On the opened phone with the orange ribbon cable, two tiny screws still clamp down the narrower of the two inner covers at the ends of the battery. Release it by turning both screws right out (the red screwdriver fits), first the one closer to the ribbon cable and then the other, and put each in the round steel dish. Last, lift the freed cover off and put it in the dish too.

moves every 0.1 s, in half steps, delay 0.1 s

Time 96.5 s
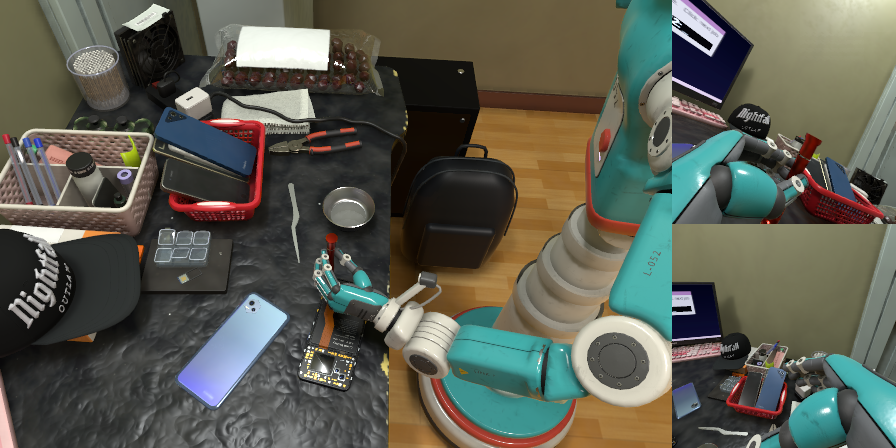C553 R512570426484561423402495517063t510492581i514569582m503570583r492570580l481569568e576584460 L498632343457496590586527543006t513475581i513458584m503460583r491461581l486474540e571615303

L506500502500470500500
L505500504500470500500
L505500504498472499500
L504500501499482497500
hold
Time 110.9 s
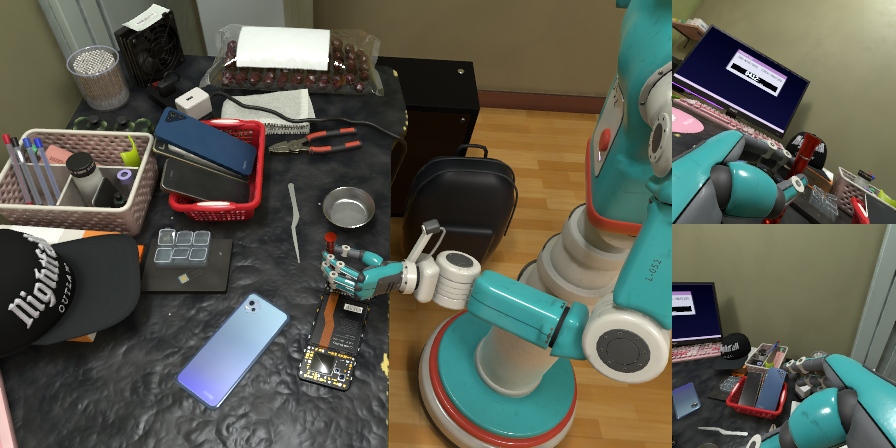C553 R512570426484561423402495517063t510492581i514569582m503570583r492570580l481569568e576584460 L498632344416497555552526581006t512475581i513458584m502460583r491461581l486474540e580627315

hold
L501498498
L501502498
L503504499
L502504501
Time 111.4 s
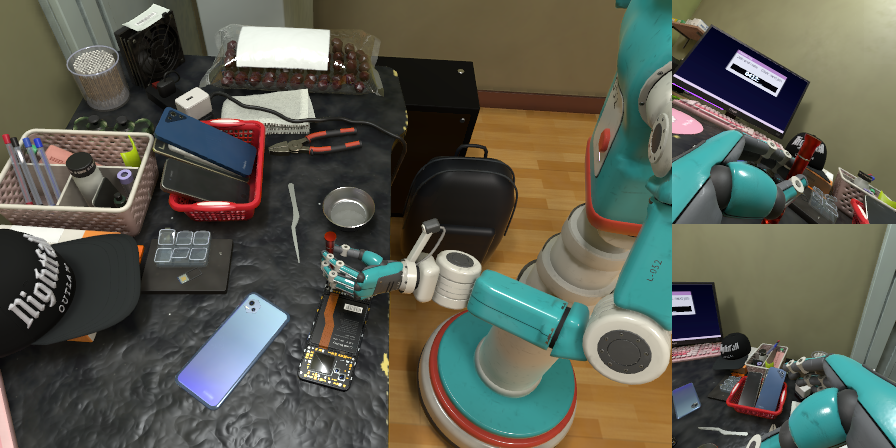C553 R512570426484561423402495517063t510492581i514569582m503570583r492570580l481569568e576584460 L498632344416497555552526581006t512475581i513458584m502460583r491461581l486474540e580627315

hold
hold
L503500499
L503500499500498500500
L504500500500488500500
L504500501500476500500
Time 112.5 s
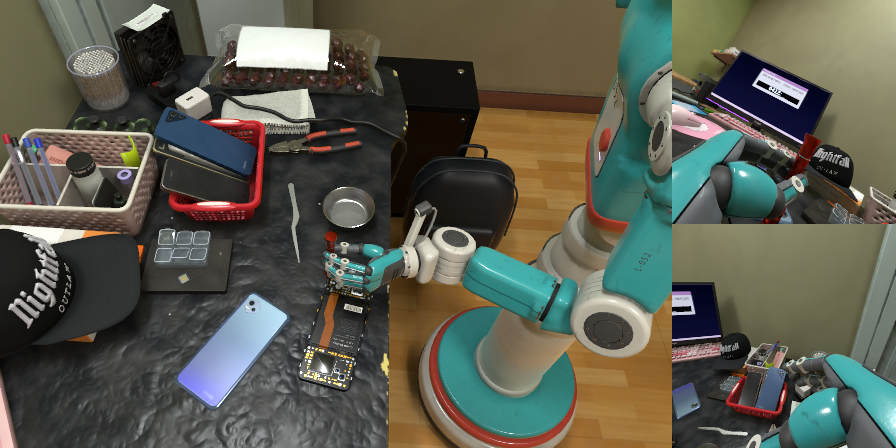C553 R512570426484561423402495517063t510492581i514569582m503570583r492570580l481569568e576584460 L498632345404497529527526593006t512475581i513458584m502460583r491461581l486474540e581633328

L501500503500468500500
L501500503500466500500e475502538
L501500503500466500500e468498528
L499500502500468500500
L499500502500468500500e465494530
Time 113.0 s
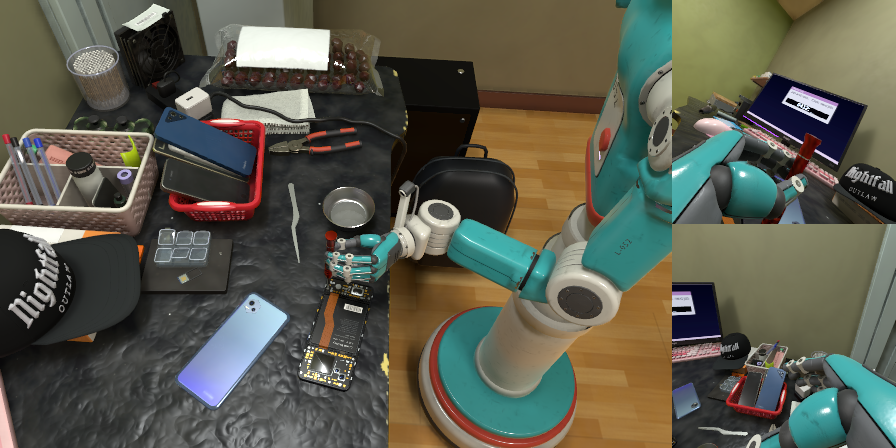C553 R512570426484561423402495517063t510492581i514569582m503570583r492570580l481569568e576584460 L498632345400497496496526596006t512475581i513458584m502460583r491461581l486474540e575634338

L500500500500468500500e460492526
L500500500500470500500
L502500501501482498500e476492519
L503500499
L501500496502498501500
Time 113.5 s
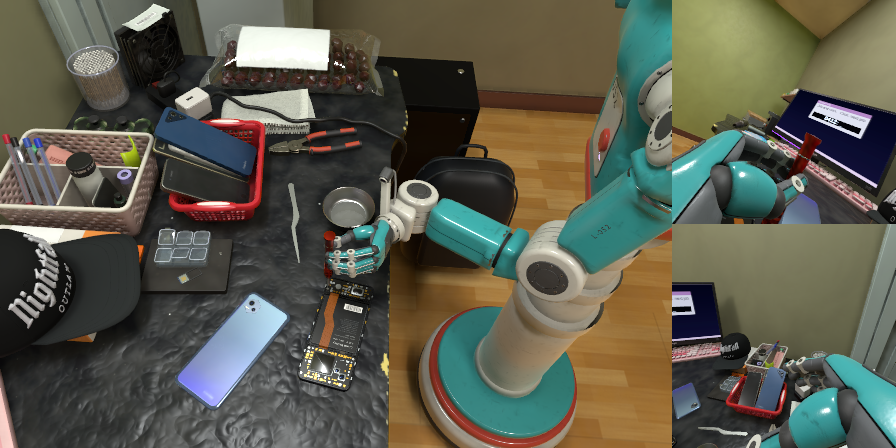C553 R512570427484561422402495517063t510492581i514569582m503570583r492570580l481569568e576584460 L497632345403497477477527594006t513475581i513458584m502460583r491461581l486474540e569632342

hold
hold
L501492498
L501486498500502500500
L503486497500512500500e503502475
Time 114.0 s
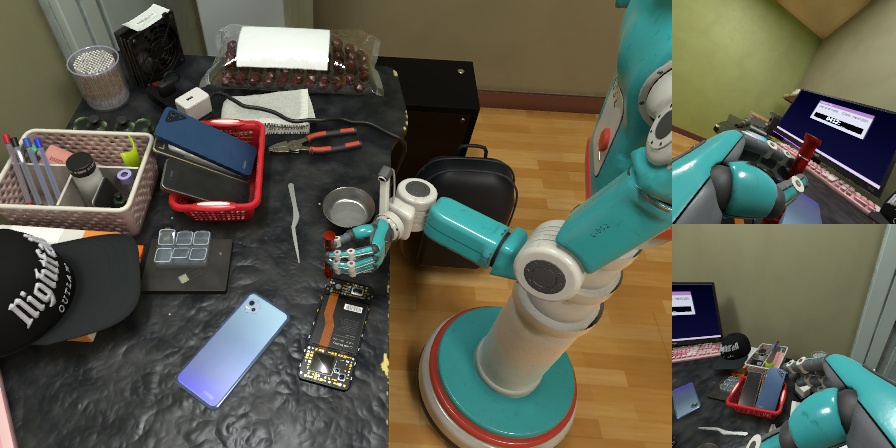C553 R512570426484561423402495517063t510492581i514569582m503570583r492570580l481569568e576584460 L497631345403497477477526594006t512475581i513458584m502460583r491461581l486474540e569632342

L507488494500526500500e513502456
L507492492500544500500
L506494489499560502500
L504496489499572502500
L502498488500578500500
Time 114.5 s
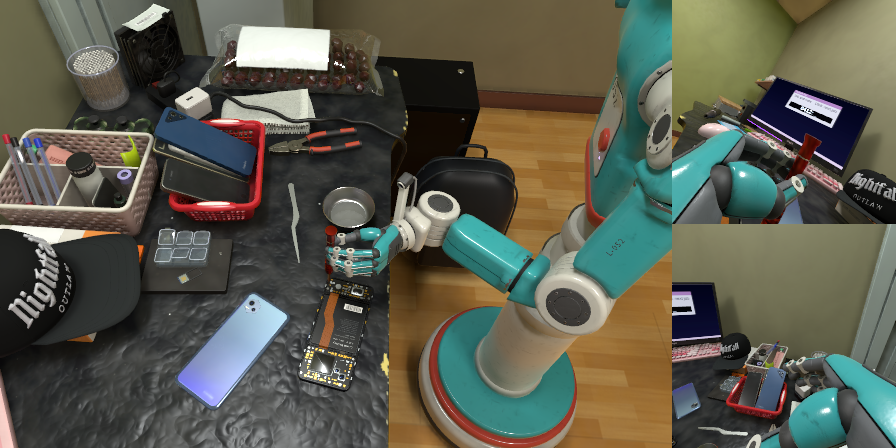C553 R512570426484561423402495517063t510492581i514569582m503570583r492570580l481569568e576584460 L498629345402496521519527594006t512475581i513458584m502460583r491461581l486474540e575630323

L500500489500580500500
L498498489500580500500
L497498490500578500500
L497500492500578500500
L497504492500576500500
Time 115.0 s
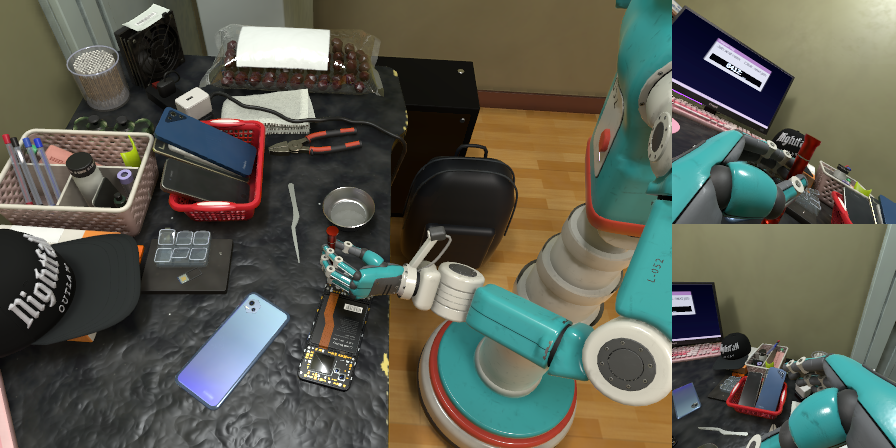C553 R512570426484561423402495517063t510492581i514569582m503570583r492570580l481569568e576584460 L498629344442496581578527557006t512475581i513458584m502460583r491461581l486474540e572614301

L495504492500570500500
L496502494501556498500
L498504499501542498500
L502504501501524498500
L504504501
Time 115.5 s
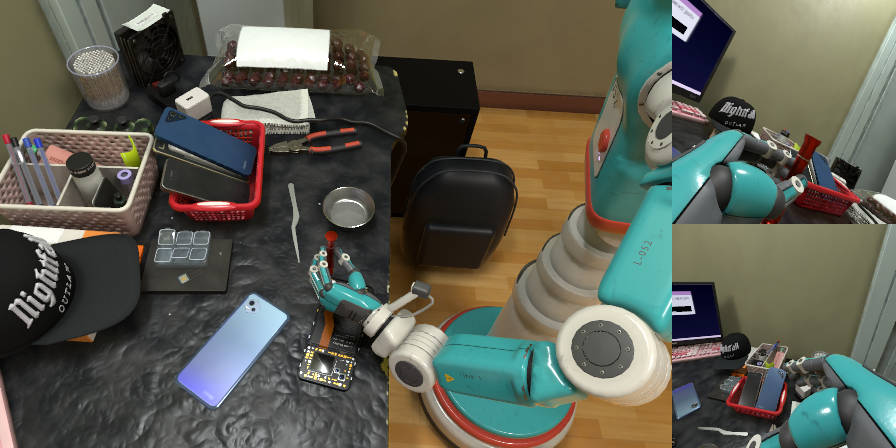C553 R512570426484561423402495517063t510492581i514569582m503570583r492570580l481569568e576584460 L498631343482497598595526519006t512475581i513458584m502460583r491461581l486474540e562608302

L506504502
L503506503
hold
L504500501
hold
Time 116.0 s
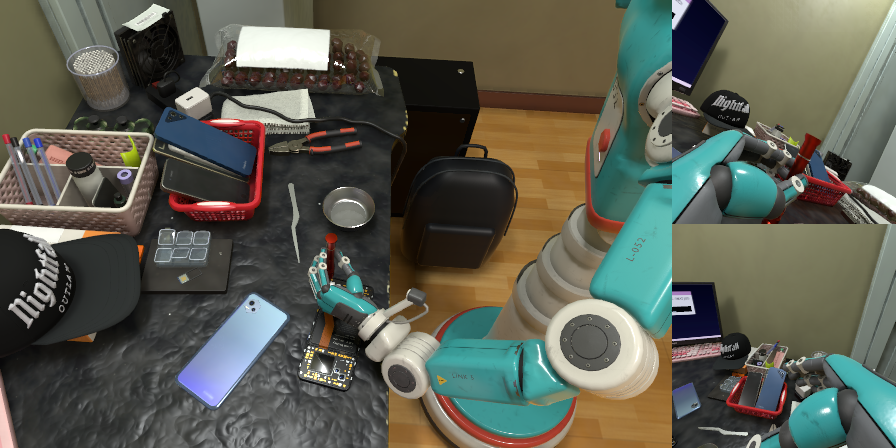C553 R512570426484561423402495517063t510492581i514569582m503570583r492570580l481569568e576584460 L498632343483497599595526517006t512475581i513458584m502460583r491461581l486474540e561609303

hold
L502496501
L502492501
L504492500
L504498500
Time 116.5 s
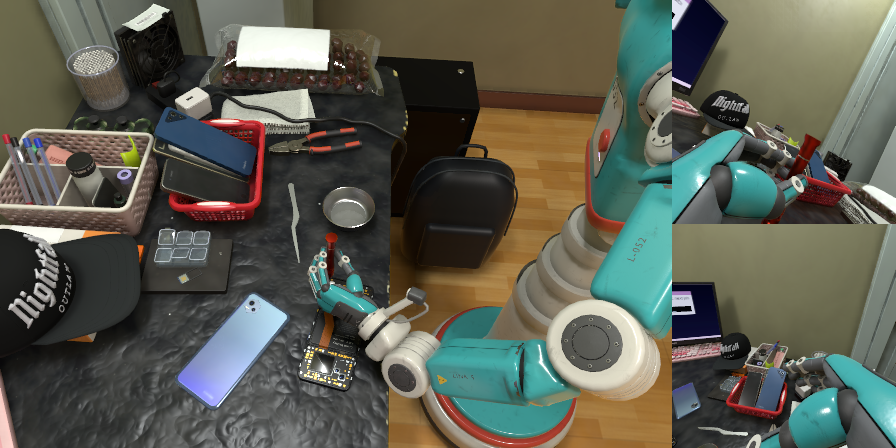C553 R512570426484561423402495517063t510492581i514569582m503570583r492570580l481569568e576584460 L498632343483497599595526517006t512475581i513458584m502460583r491461581l486474540e561608302

L503502499
L503504499
L504502501
hold
hold
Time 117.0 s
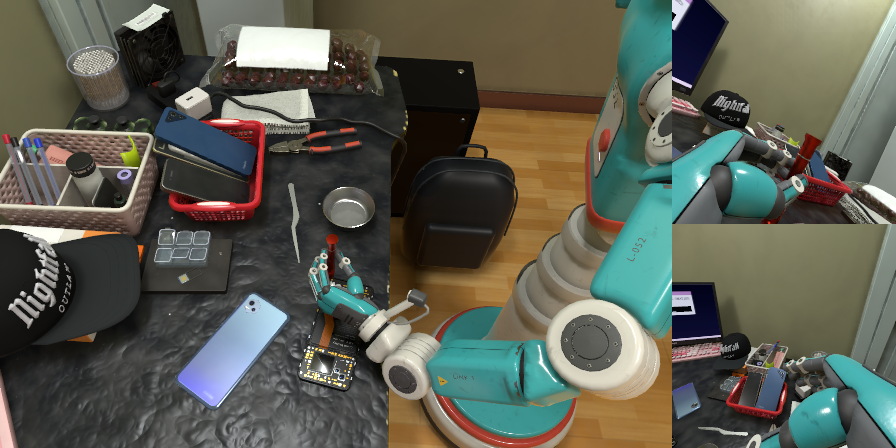C553 R512570426484561423402495517063t510492581i514569582m503570583r492570580l481569568e576584460 L498632343483497598595526517006t512475581i513458584m502460583r491461581l486474540e561609302

hold
L504500501500488500500
L504500501500474500500
L506500502500468500500
L507500503500468500500
L507500503500468500500
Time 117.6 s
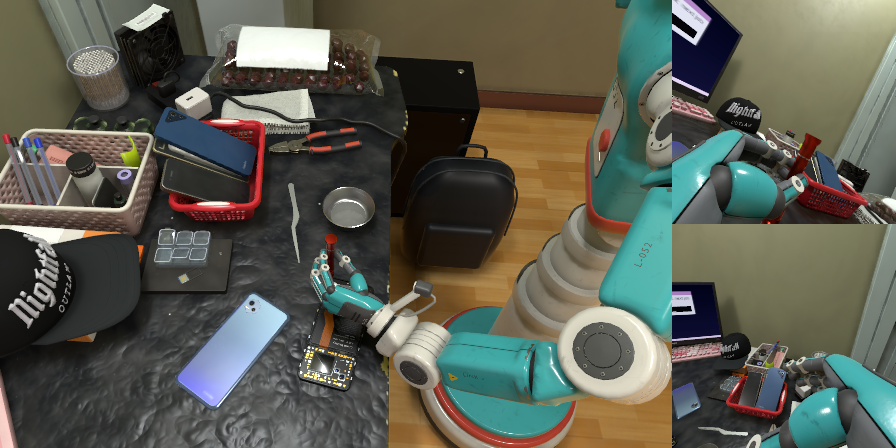C553 R512570426484561423402495517063t510492581i514569582m503570583r492570580l481569568e576584460 L498632343463496593589526536006t512475581i513458584m502460583r491461581l486474540e566611301

L505500504500468500500e519518505
L505500504500468500500
L505500504500468500500
L506500502500468500500
L506500502500468500500
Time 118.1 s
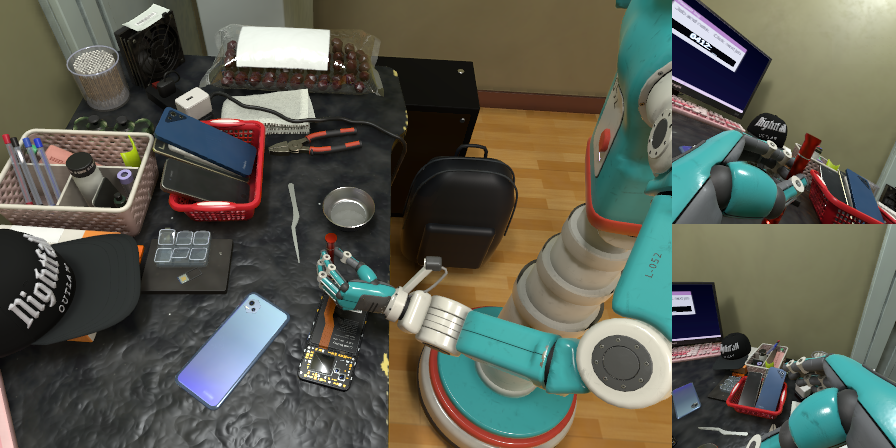C553 R512570426484561423402495517063t510492581i514569582m503570583r492570580l481569568e576584460 L498632344438496579575527560006t513475581i513458584m502460583r491461581l486474540e572617303

L505500504501468498500
L505500504501468498500
L503500503500468500500
L503500503500470500500
L503500503501480498500
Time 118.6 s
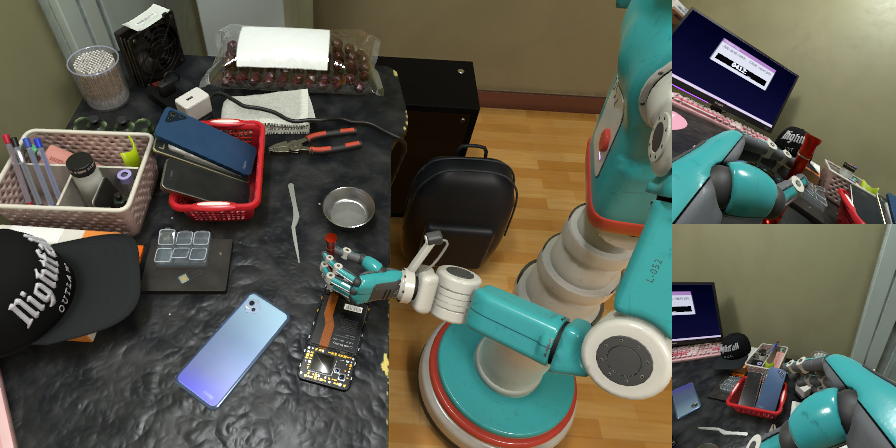C553 R512570426484561423402495517063t510492581i514569582m503570583r492570580l481569568e576584460 L498632344420497560557526578006t513475581i513458584m502460583r491461581l486474540e577624311

L502500501
hold
hold
L502500501500486500500
L504500501500474500500
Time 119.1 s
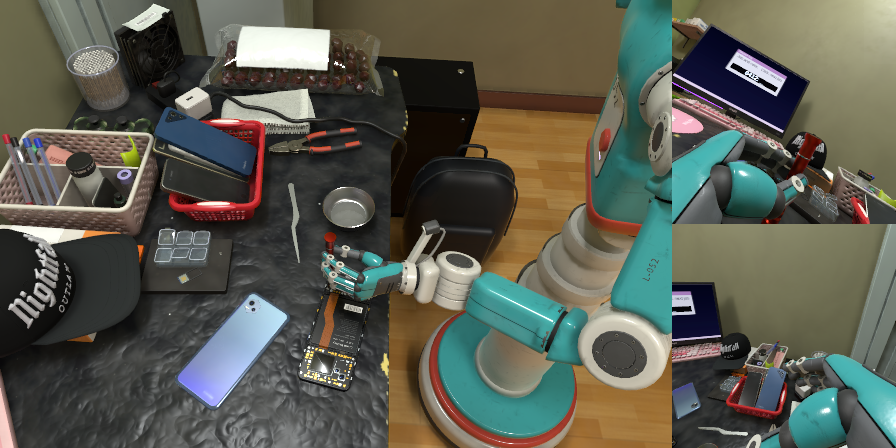C553 R512570426484561423402495517063t510492581i514569582m503570583r492570580l481569568e576584460 L498632344416497554552526582006t513475581i513458584m502460583r491461581l486474540e578626313

L505500504500468500500
L505500504500468500500
L502500505500468500500
L500500504500468500500
L501500503500468500500
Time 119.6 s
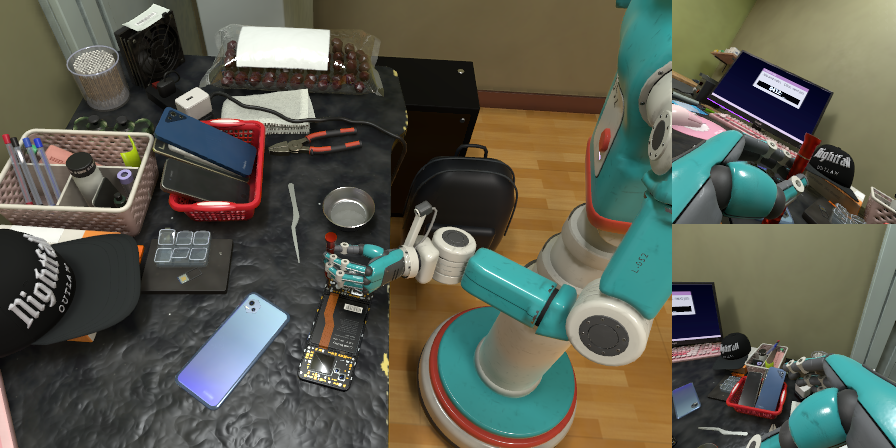C553 R512570426484561423402495517063t510492581i514569582m503570583r492570580l481569568e576584460 L498632345403497526524526594006t513475581i513458584m502460583r491461581l486474540e578631325

L501500503500468500500
L501500503500468500500
L501500503500468500500e477504543
L501500503500468500500
L501500503500468500500e466496534
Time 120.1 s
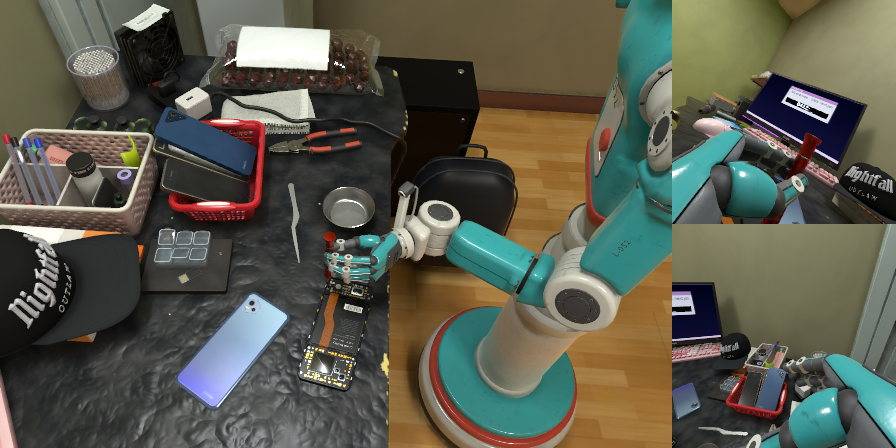C553 R512570426484561423402495517063t510492581i514569582m503570583r492570580l481569568e576584460 L497632345400497500499527596006t513475581i513458584m502460583r491461581l486474540e574633336

L501500503500468500500e461490530
L500500500500470500500
L500500500502480501500e475492520
hold
hold
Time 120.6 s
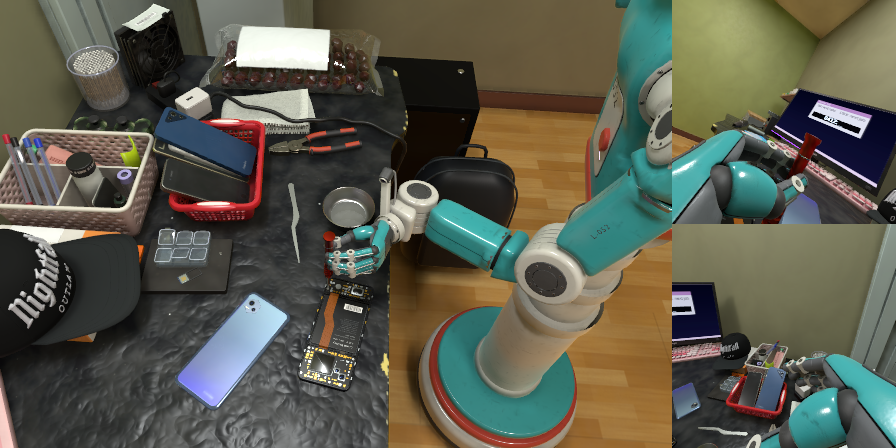C553 R512570427484561423402495517063t510492581i514569582m503570583r492570580l481569568e576584460 L497632345403497477477526594006t513475581i513458584m502460583r491461581l486474540e568632341

hold
L501492498
L503486499500502500500
L503486497500512500500
L507488494500526500500e511500455
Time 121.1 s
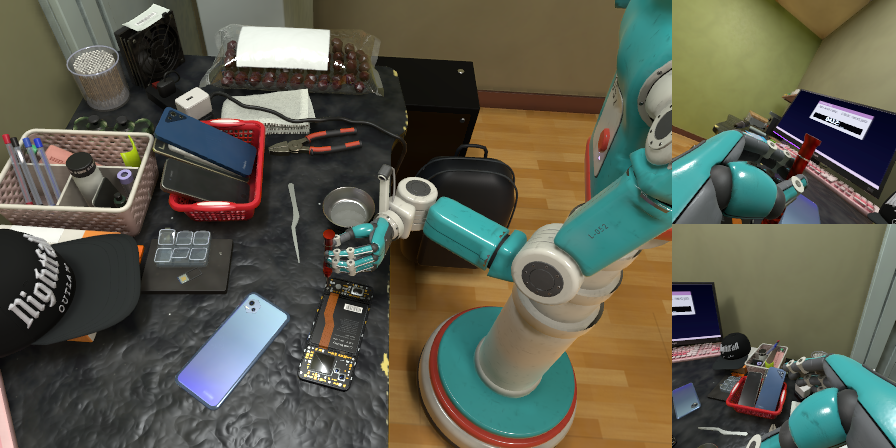C553 R512570426484561423402495517063t510492581i514569582m503570583r492570580l481569568e576584460 L497631345402497478478526594006t512475581i513458584m502460583r491461581l486474540e569632339

L506492489500544500500
L504496489500560500500
L504496491500572500500
L502498490500578500500
L500498489500580500500
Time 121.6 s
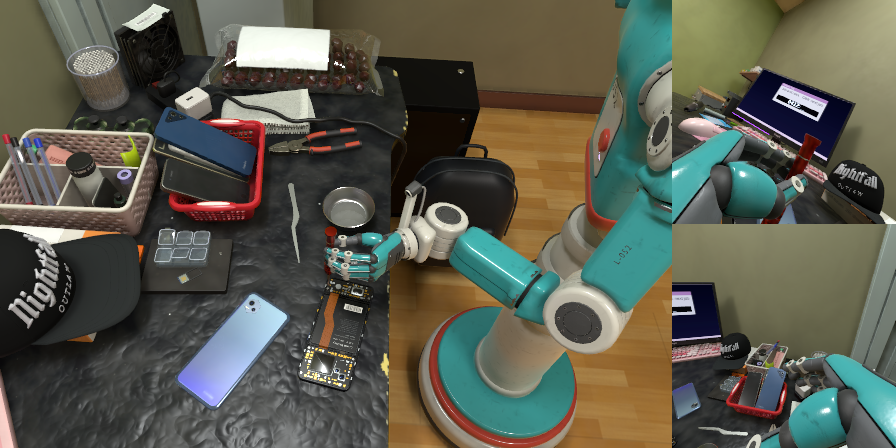C553 R512570426484561423402495517063t510492581i514569582m503570583r492570580l481569568e576584460 L498629345404497528526526593006t512475581i513458584m502460583r491461581l486474540e575627316

L500498489501580503500
L499498491501580503500e472430434
L497502492500578500500e460434453
L495502492500574500500
L495502492501570498500
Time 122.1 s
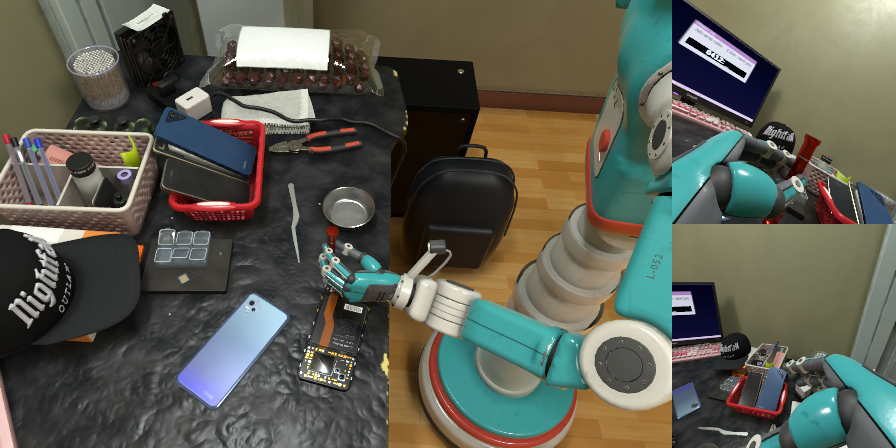C553 R512570426484561423402495517063t510492581i514569582m503570583r492570580l481569568e576584460 L498630344447496585581527552006t512475581i513458584m502460583r491461581l486474540e568610300

L496504494499558497500
L499506497499542497500
L502504501500524500500
L504504501
L503504503
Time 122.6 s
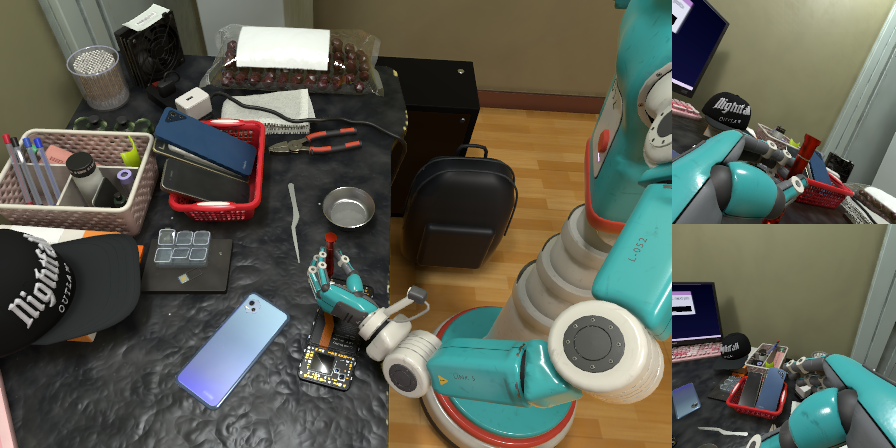C553 R512570426484561423402495517063t510492581i514569582m503570583r492570580l481569568e576584460 L498631343484497599595526517006t512475581i513458584m502460583r491461581l486474540e561608302

L503504503
L504502501
hold
hold
hold
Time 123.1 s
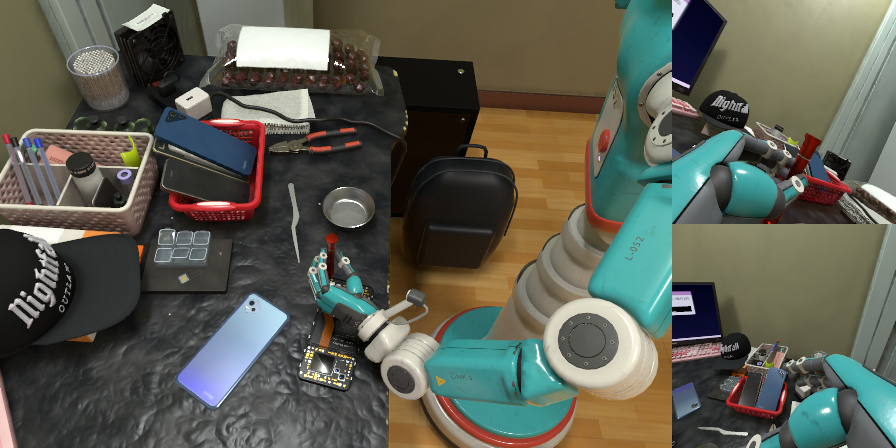C553 R512570426484561423402495517063t510492581i514569582m503570583r492570580l481569568e576584460 L498632343484497599595527516006t512475581i513458584m502460583r491461581l486474540e561608302

L504500501500486500500
L506500502500472500500
L508500501500466500500
L507500503500464500500
L507500503501464498500
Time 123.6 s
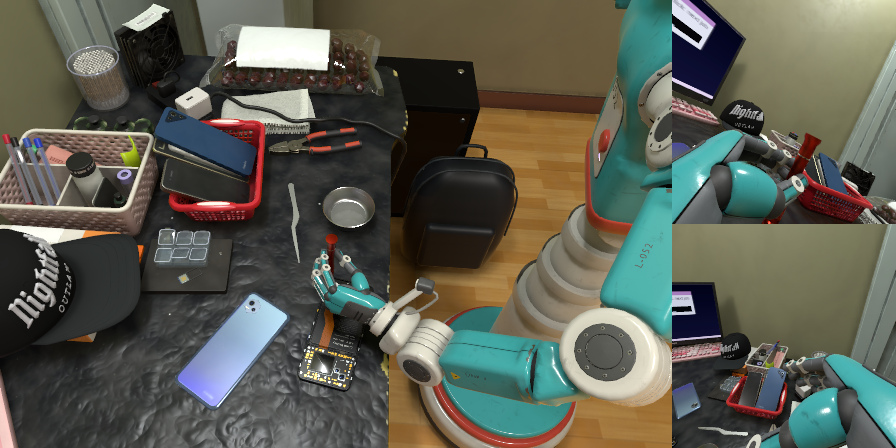C553 R512570426484561423402495517063t510492581i514569582m503570583r492570580l481569568e576584460 L498632343459497591588527540006t513475581i513458584m502460583r491461581l486474540e566610301

L507500503501466498500
L505500504500466500500
L505500504500464500500
L505500504500464500500e520530520
L505500504500466500500
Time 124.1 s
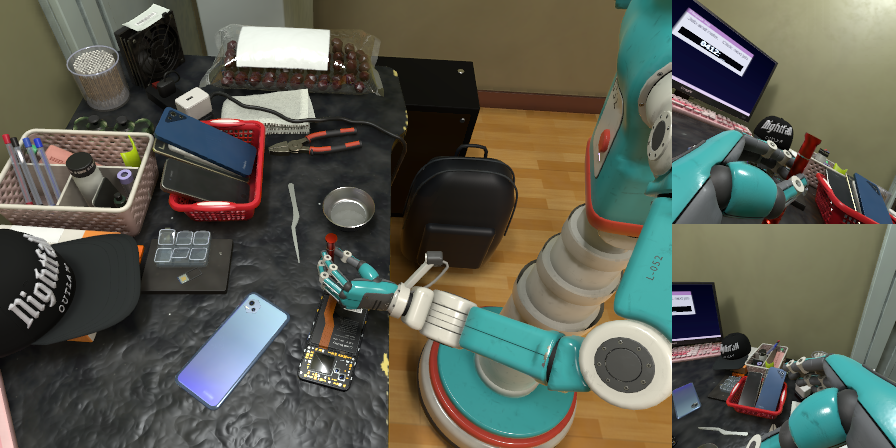C553 R512570426484561423402495517063t510492581i514569582m503570583r492570580l481569568e576584460 L498632344433497574571526565006t513475581i513458584m502460583r491461581l486474540e573617304

L505500504500466500500
L505500504500464500500
L503500503500464500500
L503500503501466498500
L505500504501466498500
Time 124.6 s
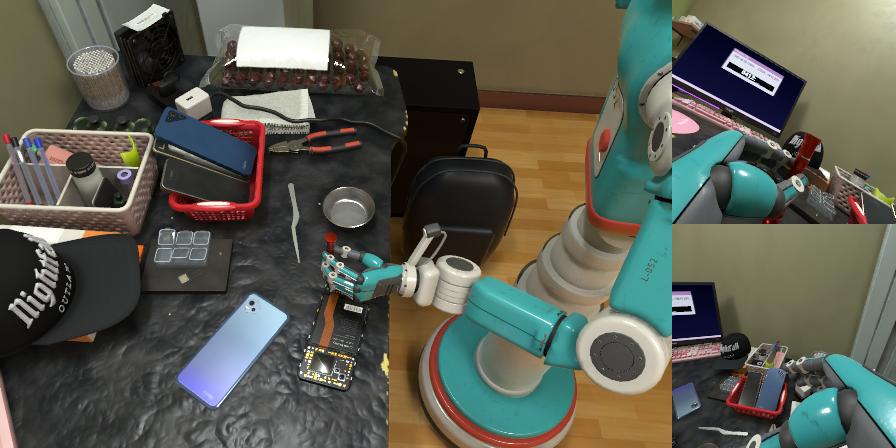C553 R512570426484561423402495517063t510492581i514569582m503570583r492570580l481569568e576584460 L498632344413497550547526584006t513475581i513458584m502460583r491461581l486474540e577625312

L505500504500464500500
L502500505500464500500
L500500504500466500500
L501500503500466500500
L503500503500464500500
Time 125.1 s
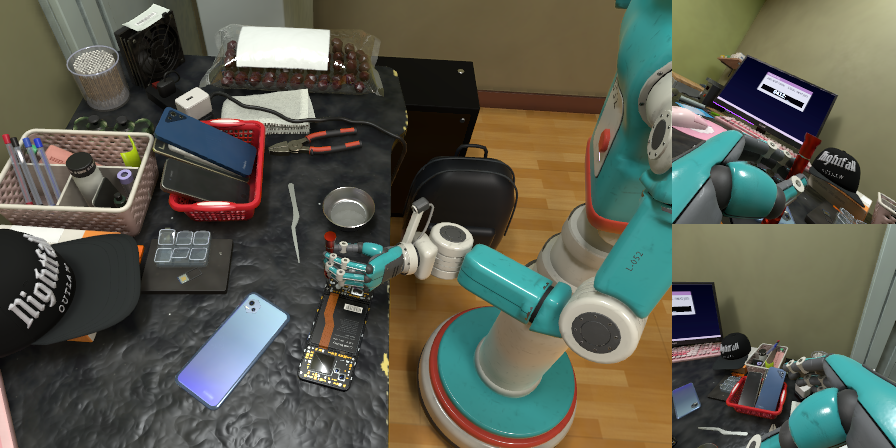C553 R512570426484561423402495517063t510492581i514569582m503570583r492570580l481569568e576584460 L498632345402496520519527595006t513475581i513458584m502460583r491461581l486474540e577631324

L501500503501464498500
L501500503501466498500
L501500503500466500500e476502546
L501500503502464501500e467496541
L501500503502466501500
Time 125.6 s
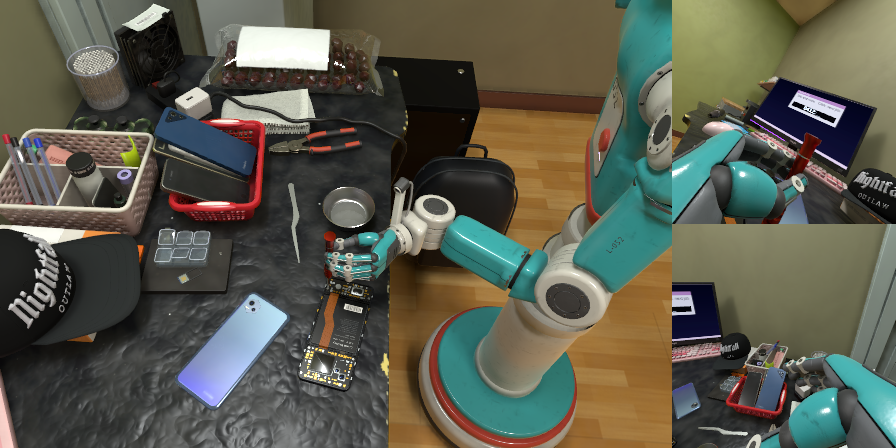C553 R512570426484561423402495517063t510492581i514569582m503570583r492570580l481569568e576584460 L497632345401497488488526596006t513475581i513458584m502460583r491461581l486474540e572633336

L499500502500468500500
L500500500500480500500
hold
hold
L503492499
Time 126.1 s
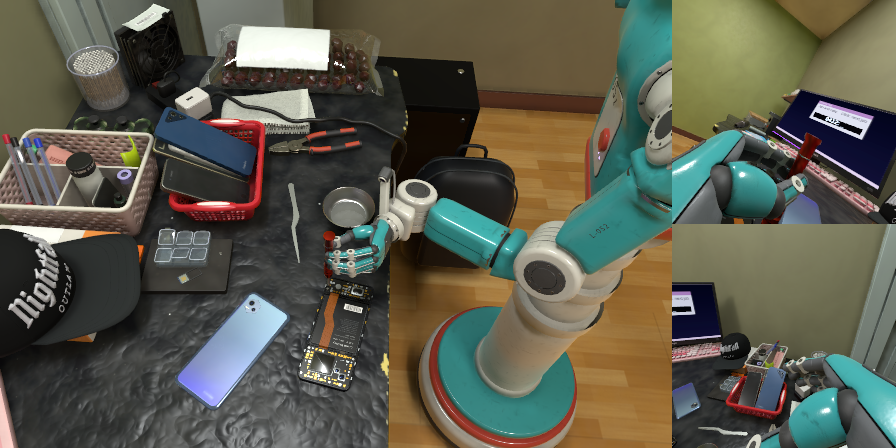C553 R512570426484561423402495517063t510492581i514569582m503570583r492570580l481569568e576584460 L497632345403496477477526594006t513475581i513458584m502460583r491461581l486474540e569632342

L503486499e495498492
L503486497500512500500e498498471
L505488493500526500500e511500455
L506492489500544500500e523498434
L506494489500560500500
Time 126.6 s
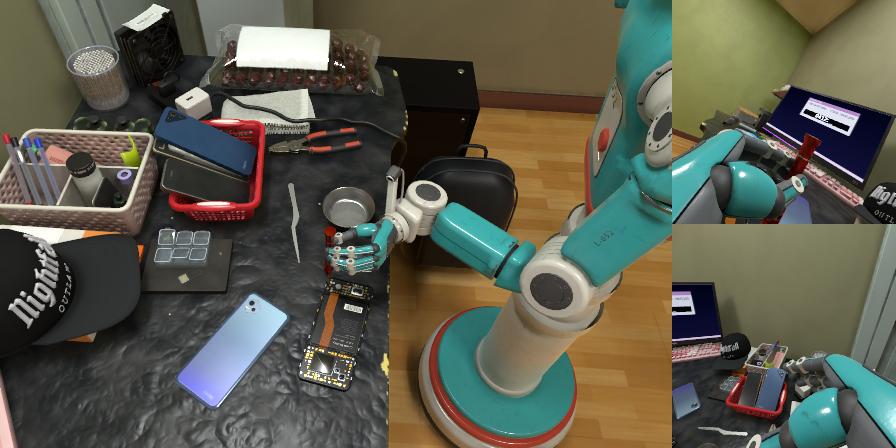C553 R512570426484561423402495517063t510492581i514569582m503570583r492570580l481569568e576584460 L498630345400497501500526596006t512475581i513458584m502460583r491461581l486474540e571632332

L504496489500572500500
L502498488500578500500
L500500489500580500500
L498500489500580500500
L497498490500578500500
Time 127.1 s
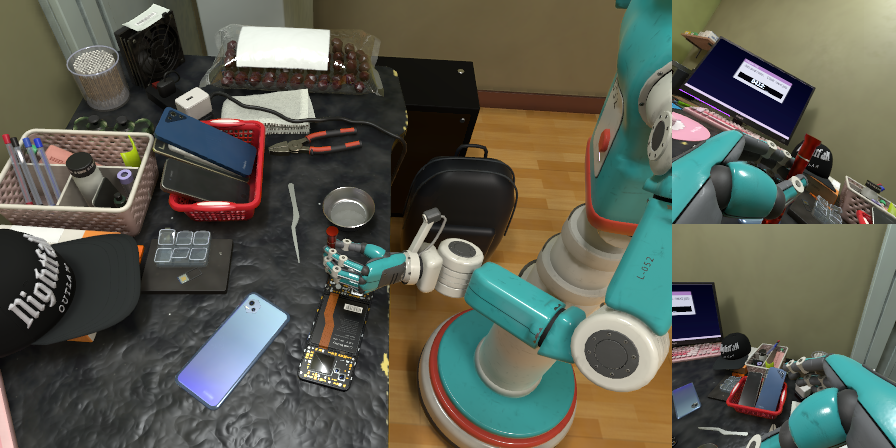C553 R512570426484561423402495517063t510492581i514569582m503570583r492570580l481569568e576584460 L498629344421496561558527577006t512475581i513458584m502460583r491461581l486474540e574620306

L497500492500578500500
L497502492500576500500
L495502492500570500500
L496504494501556498500
L498504499501542498500
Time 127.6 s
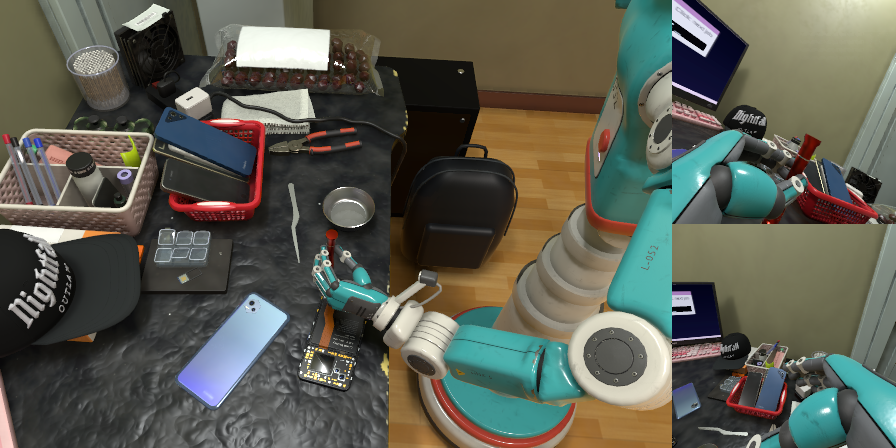C553 R512570426484561423402495517063t510492581i514569582m503570583r492570580l481569568e576584460 L498630343473497596593527527006t512475581i513458584m502460583r491461581l486474540e564608300

L502504501501524498500
L504504501
L505506504
L503506503
L504502501
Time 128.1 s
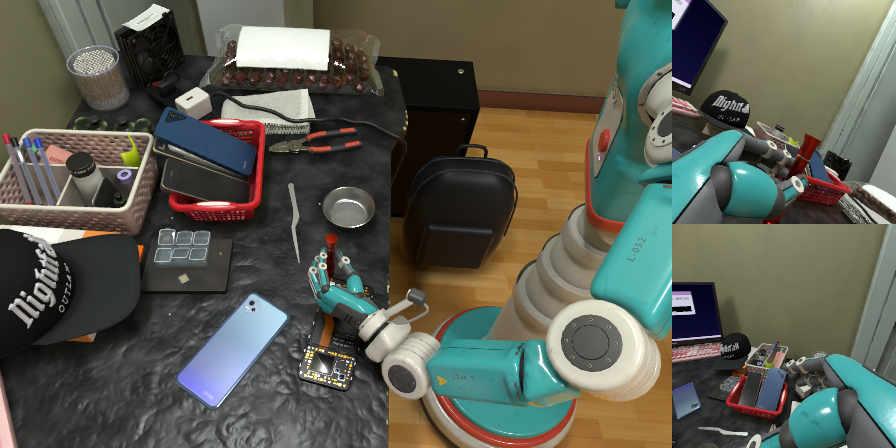C553 R512570426484561423402495517063t510492581i514569582m503570583r492570580l481569568e576584460 L498632343483497599595526517006t512475581i513458584m502460583r491461581l486474540e561609302

hold
hold
hold
L502494501
L502492501
hold
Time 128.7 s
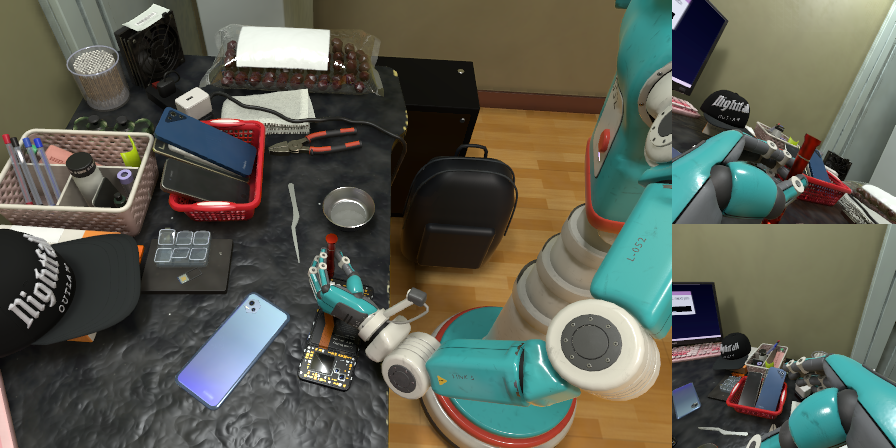C553 R512570426484561423402495517063t510492581i514569582m503570583r492570580l481569568e576584460 L498632343483497599595526517006t512475581i513458584m502460583r491461581l486474540e561608302

hold
L504502501
L504504501
L502502501
L502500501
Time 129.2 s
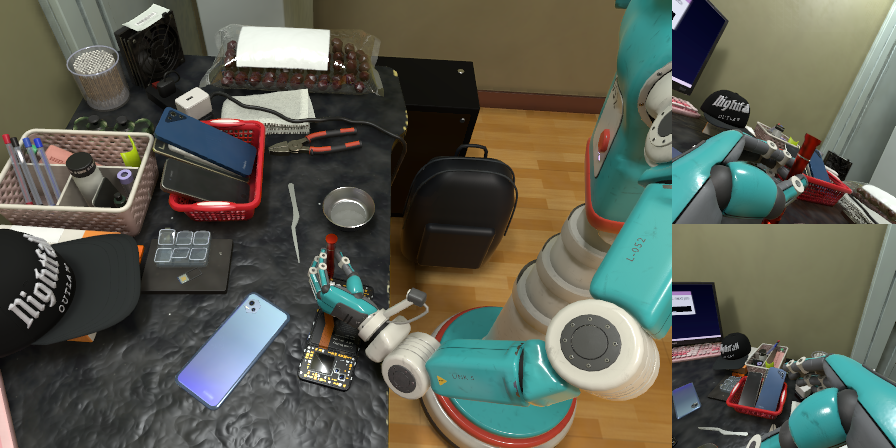C553 R512570426484561423402495517063t510492581i514569582m503570583r492570580l481569568e576584460 L498632343483497599595526517006t512475581i513458584m502460583r491461581l486474540e561609302

hold
hold
L504494501
L504490501
hold
L503500499
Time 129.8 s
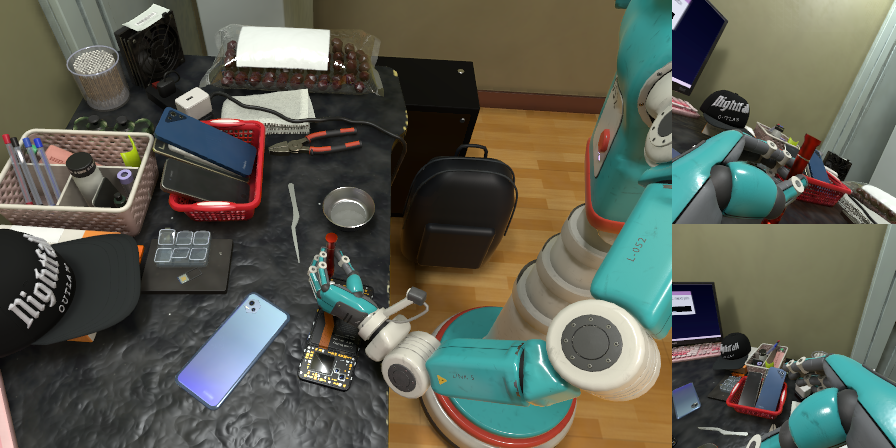C553 R512570426484561423402495517063t510492581i514569582m503570583r492570580l481569568e576584460 L498631343483497599595526517006t512475581i513458584m502460583r491461581l486474540e561608302

L502504501
L502504501
L504502501
hold
hold
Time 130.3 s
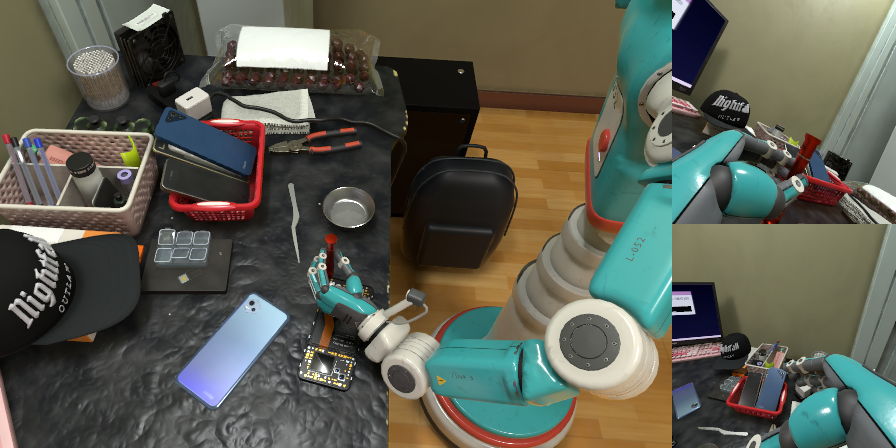C553 R512570426484561423402495517063t510492581i514569582m503570583r492570580l481569568e576584460 L498632343483497599595526517006t512475581i513458584m502460583r491461581l486474540e561609303

hold
L504500501500486500500
L506500502500470500500
L507500503500464500500
L507500503500462500500
L507500503500462500500e525520503
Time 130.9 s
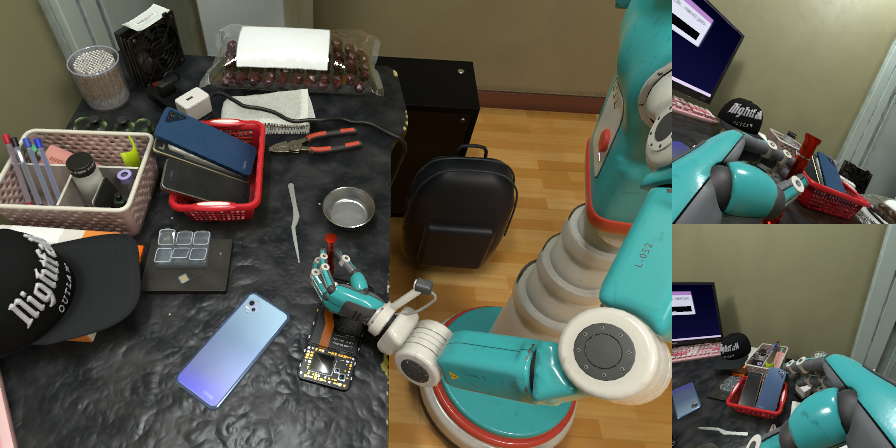C553 R512570426484561423402495517063t510492581i514569582m503570583r492570580l481569568e576584460 L498632343464497593590526536006t513475581i513458584m502460583r491461581l486474540e567611301

L506500502500462500500
L505500504500462500500
L505500504500462500500
L505500504500462500500
L505500504500462500500
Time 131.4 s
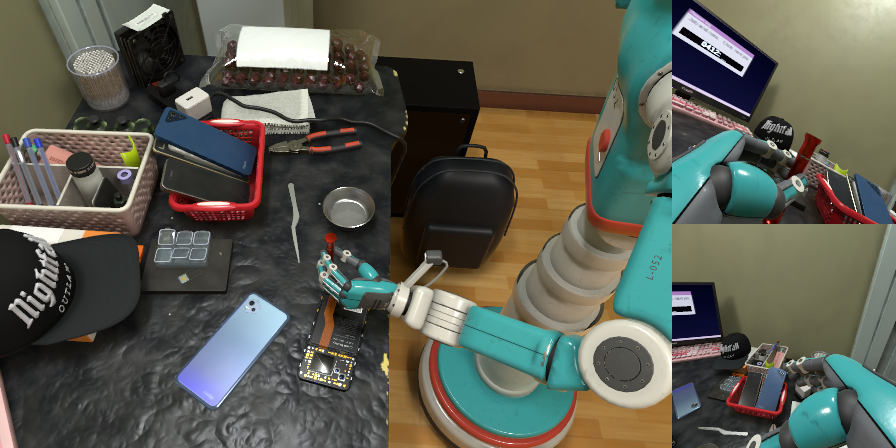C553 R512570426484561423402495517063t510492581i514569582m503570583r492570580l481569568e576584460 L498632344432496573570526567006t513475581i513458584m502460583r491461581l486474540e574619305

L505500504500462500500
L505500504500462500500
L505500504501462498500
L503500503501462498500
L502500505500464500500
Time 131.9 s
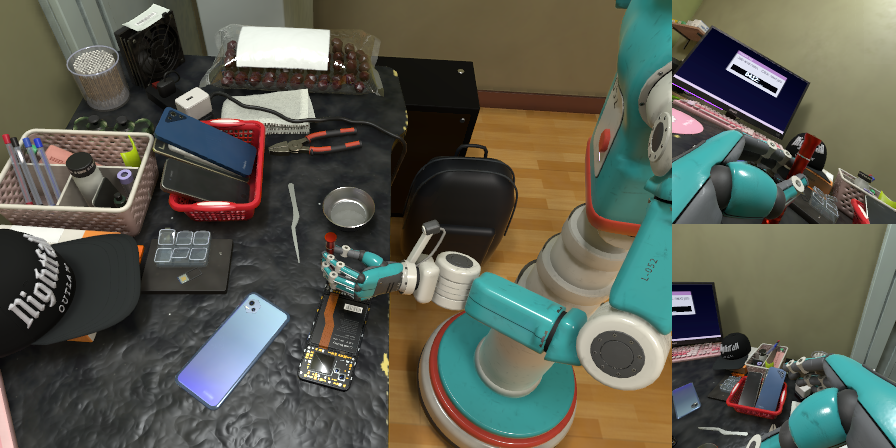C553 R512570426484561423402495517063t510492581i514569582m503570583r492570580l481569568e576584460 L498632344413497549547526585006t513475581i513458584m502460583r491461581l486474540e578628315

L502500505500464500500
L502500505500462500500e489518551
L502500505500462500500
L500500504500462500500
L501500503500462500500
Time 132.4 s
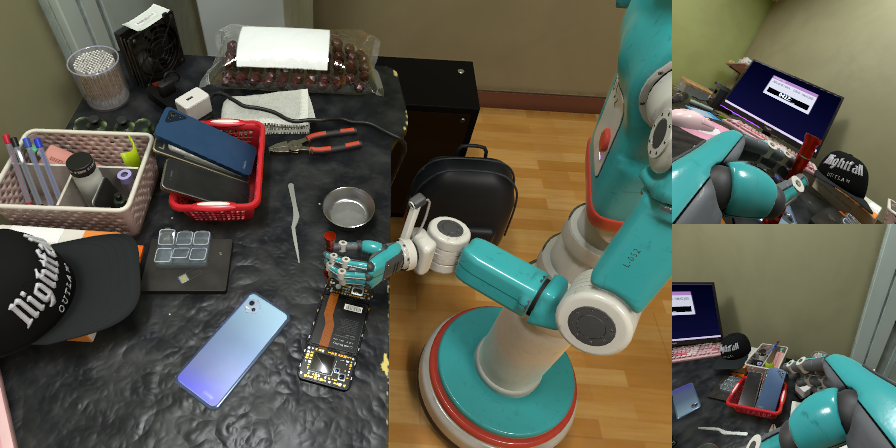C553 R512570426484561423402495517063t510492581i514569582m503570583r492570580l481569568e576584460 L498632345402497517516526595006t513475581i513458584m502460583r491461581l486474540e576632329

L501498503500462500500
L500500504501462498500e471500549
L500500504501462498500
L499500502500466500500e464490540
L500500500502478501500
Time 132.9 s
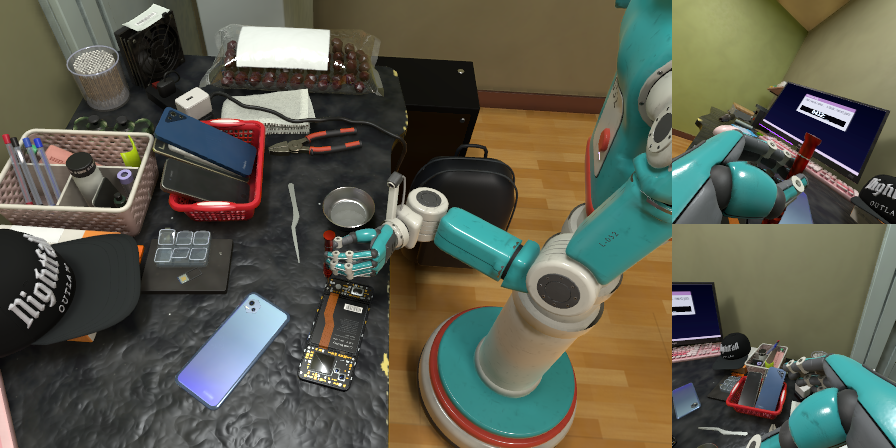C553 R512570426484561423402495517063t510492581i514569582m503570583r492570580l481569568e576584460 L497632345401497483483526595006t513475581i513458584m502460583r491461581l486474540e569632341

hold
L503498497500498500500
L503498497
hold
L501492496
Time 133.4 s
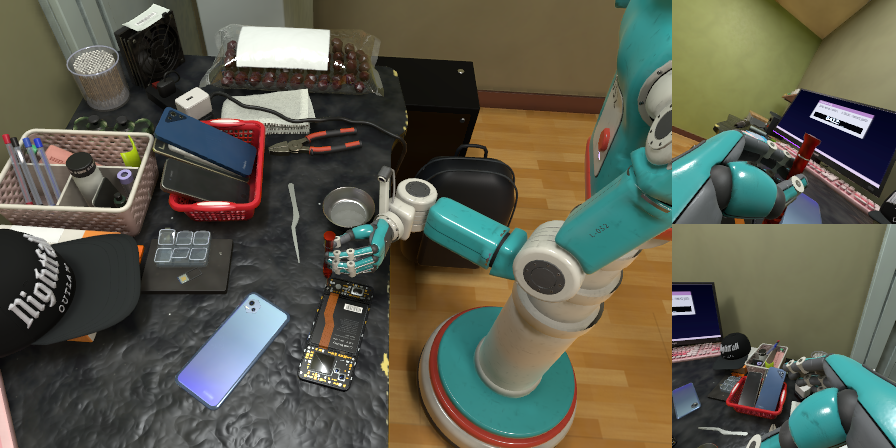C553 R512570426484561423402495517063t510492581i514569582m503570583r492570580l481569568e576584460 L497632345403497477477526594006t512475581i513458584m502460583r491461581l486474540e568632342

L503484497500502500500
L504484495501512498500e503502475
L504488495501526498500
L505492493500544500500
L504496491499560502500
